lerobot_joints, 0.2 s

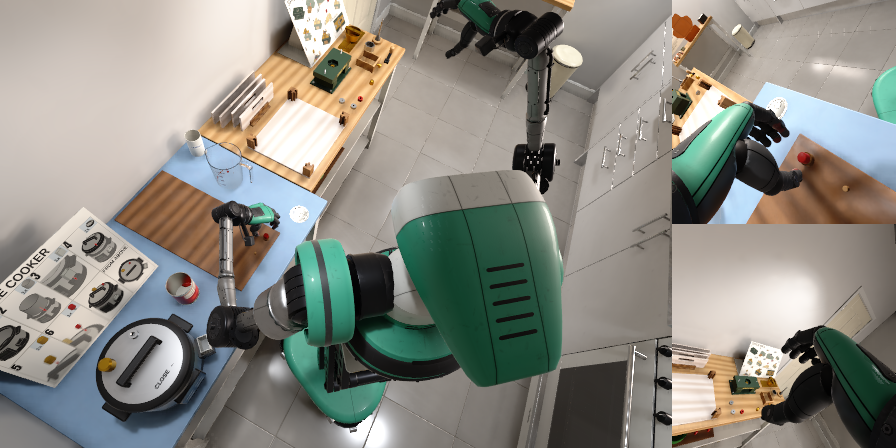R joints 83 35 -28 103 55 -90 24, 519 -147 1506, 47 18 -86, 81 30 51, 77, tips 15 1 124, 21 92 126, 4 93 125, -13 93 121, -27 93 108. L joints -4 36 0 94 71 -74 -71, 379 296 882, 1 0 -100, -39 92 0, 47, tips 15 -16 125, 21 -78 125, 4 -78 126, -12 -78 121, -28 -80 109. Torso joints 420. Base. Camera -162 291 1986, 43 -19 -88, -18 -98 13
{"right_j1.pos": 83.3, "right_j2.pos": 34.8, "right_j3.pos": -27.8, "right_j4.pos": 102.6, "right_j5.pos": 55.2, "right_j6.pos": -90.1, "right_j7.pos": 23.6, "right_grip.pos": 80, "right_thumb_x.pos": 14.6, "right_thumb_y.pos": 1.0, "right_thumb_z.pos": 124.5, "right_index_x.pos": 21.2, "right_index_y.pos": 92.4, "right_index_z.pos": 125.5, "right_middle_x.pos": 4.4, "right_middle_y.pos": 92.7, "right_middle_z.pos": 125.5, "right_ring_x.pos": -12.6, "right_ring_y.pos": 92.7, "right_ring_z.pos": 121.5, "right_little_x.pos": -27.5, "right_little_y.pos": 92.7, "right_little_z.pos": 107.9, "left_j1.pos": -4.3, "left_j2.pos": 36.3, "left_j3.pos": 0.0, "left_j4.pos": 94.1, "left_j5.pos": 70.6, "left_j6.pos": -73.6, "left_j7.pos": -70.6, "left_grip.pos": 49, "left_thumb_x.pos": 15.3, "left_thumb_y.pos": -16.0, "left_thumb_z.pos": 124.6, "left_index_x.pos": 21.0, "left_index_y.pos": -77.7, "left_index_z.pos": 125.4, "left_middle_x.pos": 4.4, "left_middle_y.pos": -77.9, "left_middle_z.pos": 125.6, "left_ring_x.pos": -12.5, "left_ring_y.pos": -78.2, "left_ring_z.pos": 121.4, "left_little_x.pos": -27.9, "left_little_y.pos": -79.9, "left_little_z.pos": 109.3, "t1.pos": 419.8, "forward.pos": 0.0, "left.pos": 0.0, "turn_left.pos": 0.0}

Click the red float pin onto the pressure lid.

{"right_j1.pos": 83.2, "right_j2.pos": 34.8, "right_j3.pos": -27.8, "right_j4.pos": 102.5, "right_j5.pos": 55.2, "right_j6.pos": -90.1, "right_j7.pos": 23.5, "right_grip.pos": 79, "right_thumb_x.pos": 14.7, "right_thumb_y.pos": 1.1, "right_thumb_z.pos": 124.5, "right_index_x.pos": 21.2, "right_index_y.pos": 92.1, "right_index_z.pos": 125.5, "right_middle_x.pos": 4.4, "right_middle_y.pos": 92.7, "right_middle_z.pos": 125.5, "right_ring_x.pos": -12.5, "right_ring_y.pos": 92.1, "right_ring_z.pos": 122.0, "right_little_x.pos": -27.6, "right_little_y.pos": 94.1, "right_little_z.pos": 107.8, "left_j1.pos": -4.3, "left_j2.pos": 36.2, "left_j3.pos": 0.1, "left_j4.pos": 94.1, "left_j5.pos": 70.5, "left_j6.pos": -73.4, "left_j7.pos": -70.7, "left_grip.pos": 49, "left_thumb_x.pos": 15.2, "left_thumb_y.pos": -15.8, "left_thumb_z.pos": 124.6, "left_index_x.pos": 21.0, "left_index_y.pos": -78.1, "left_index_z.pos": 125.4, "left_middle_x.pos": 4.4, "left_middle_y.pos": -78.0, "left_middle_z.pos": 125.6, "left_ring_x.pos": -12.4, "left_ring_y.pos": -78.0, "left_ring_z.pos": 121.4, "left_little_x.pos": -27.9, "left_little_y.pos": -80.0, "left_little_z.pos": 109.2, "t1.pos": 419.8, "forward.pos": 0.0, "left.pos": 0.0, "turn_left.pos": 0.0}
